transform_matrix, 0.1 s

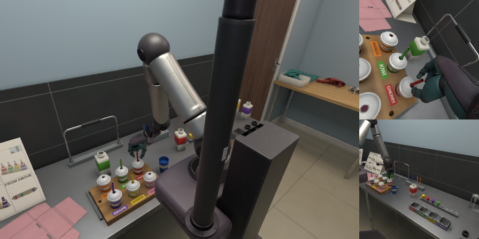R 452 59 140, 1 2 -100, 77 64 2, 12, tips 15 28 124, 15 67 125, 6 43 72, -10 40 62, -21 39 58. Base. Camera -253 426 828, 64 -57 -52, -64 -77 5
matrix: -0.644 0.765 0.007 0.452 0.765 0.644 0.018 0.059 0.009 0.017 -1.000 0.140; gripper: 0.012; thumb: 0.015 0.028 0.124; index: 0.015 0.067 0.125; middle: 0.006 0.043 0.072; ring: -0.010 0.040 0.062; little: -0.021 0.039 0.058
base: 0.000 0.000 0.000

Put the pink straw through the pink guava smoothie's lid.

matrix: -0.644 0.765 0.007 0.452 0.765 0.644 0.018 0.059 0.009 0.017 -1.000 0.155; index: 0.015 0.066 0.125; middle: 0.006 0.044 0.073; ring: -0.010 0.040 0.064; little: -0.021 0.039 0.060
